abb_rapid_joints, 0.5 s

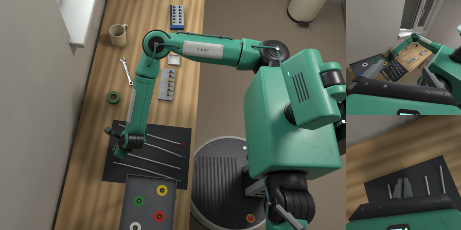R joints 91 9 -126 88 -119 58 110, 640 -30 45, 42 -10 -90, -25 -97 0, 5. L joints 15 68 75 139 -37 89 22, 204 316 596, 53 -77 -35, -81 -58 6, 110. Torso joints 620. Camera 462 369 1364, -5 -40 -92, -100 -2 6
T_ROB_R: MoveAbsJ [90.6,9.1,-126.5,88.0,-118.6,58.5,109.8], vmax, fine, tool0;
T_ROB_R: g_MoveTo 4.7;
T_ROB_L: MoveAbsJ [14.8,67.9,74.8,139.0,-37.0,89.0,21.5], vmax, fine, tool0;
T_ROB_L: g_MoveTo 110.0;
Set_torso [620.3];

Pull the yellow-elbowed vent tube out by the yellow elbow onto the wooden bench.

T_ROB_R: MoveAbsJ [90.6,9.0,-126.5,87.9,-118.5,58.5,109.8], vmax, fine, tool0;
T_ROB_R: g_MoveTo 33.7;
